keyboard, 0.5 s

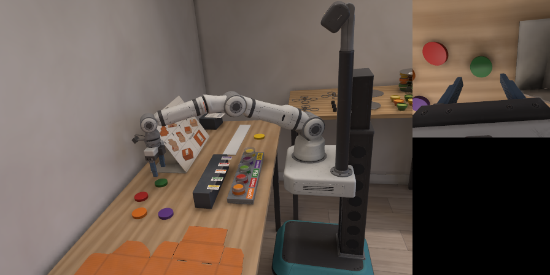R -301 651 1223, 1 100 0, 27 0 96, 75. Base. Camera 730, -5 39 92, 99 13 0

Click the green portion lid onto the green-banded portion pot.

> a3 f37 w2
